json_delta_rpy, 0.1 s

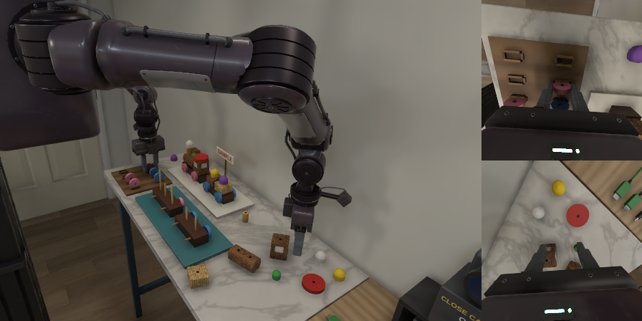R 500 -332 88, 0 -1 -100, -73 -69 0, 57. L 367 337 28, 0 0 -100, 100 1 0, 32. Base. Camera 10 -756 604, 53 73 -43, 82 -57 4

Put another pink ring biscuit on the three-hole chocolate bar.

{"left": {"position": {"x": 0.1, "y": -0.4, "z": 0.3}, "rotation": {"roll": 0.0, "pitch": 0.0, "yaw": -0.2}, "grip": 0.29}}
